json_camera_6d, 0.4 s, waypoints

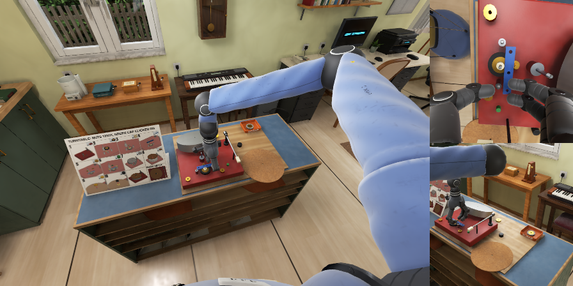R -13 107 893, 5 68 73, -30 -69 66, 22, tips 0 -23 159, 15 21 160, -15 21 160. Base. Head -7 46. Camera 1678, 0 -69 -72
{"arm": {"position": [-0.013, 0.107, 0.893], "rotation": [-0.953, 0.252, -0.170, -0.300, -0.690, 0.659], "gripper": 0.022, "thumb": [0.000, -0.023, 0.159], "index": [0.015, 0.021, 0.160], "middle": [-0.015, 0.021, 0.160]}, "base": [0.000, 0.000, 0.000], "head": [-0.118, 0.799]}

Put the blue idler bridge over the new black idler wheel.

{"arm": {"position": [0.002, 0.092, 0.907], "rotation": [-0.896, 0.325, -0.302, -0.443, -0.645, 0.622], "gripper": 0.028, "thumb": [0.000, -0.026, 0.158], "index": [0.015, 0.024, 0.160], "middle": [-0.015, 0.025, 0.160]}, "base": [0.000, 0.000, 0.000], "head": [-0.118, 0.799]}
